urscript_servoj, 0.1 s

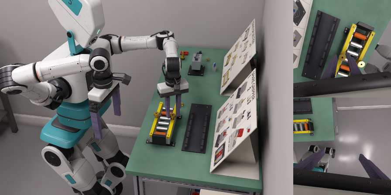R joints -11 135 33 94 -44 99 -154, 381 -336 1145, 0 0 -100, 0 -100 0, 128. L joints 98 16 -87 82 -83 96 -163, 484 41 944, 0 0 -100, -76 -64 0, 35. Torso joints 298. Base. Camera 948 -1203 1956, -35 74 -57, 92 40 -5
servoj([-0.1960, 2.3560, 0.5711, 1.6433, -0.7722, 1.7317, -2.6884]) # right
rq_move(0) # right
servoj([1.7118, 0.2812, -1.5129, 1.4378, -1.4441, 1.6842, -2.8439]) # left
rq_move(186) # left
set_torso([0.298])
set_base([0.000, 0.000, 0.0000])

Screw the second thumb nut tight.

servoj([1.7638, 0.2703, -1.4788, 1.4142, -1.4032, 1.7393, -2.8446]) # left
rq_move(162) # left
set_base([0.000, 0.000, -0.0003])
